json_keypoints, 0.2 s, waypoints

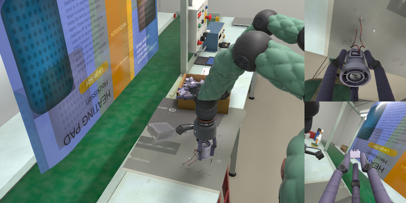R 584 -169 258, 49 81 32, 28 -50 82, 25. L 462 -54 85, 0 0 -100, 73 -69 0, 48. Camera 259 896 937, 33 -78 -54, -93 -36 -5
{"right": {"points": [525.1, -265.6, 219.1, 578.0, -157.4, 239.2, 590.6, -180.0, 276.5]}, "left": {"points": [461.6, -54.3, 205.0, 486.8, -77.6, 85.1, 437.5, -31.1, 84.9]}}

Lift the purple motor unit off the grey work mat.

{"right": {"points": [524.9, -265.4, 219.3, 581.3, -163.5, 249.9, 586.8, -173.5, 266.3]}, "left": {"points": [467.3, -43.4, 261.5, 488.9, -63.5, 141.6, 446.4, -23.4, 141.5]}}
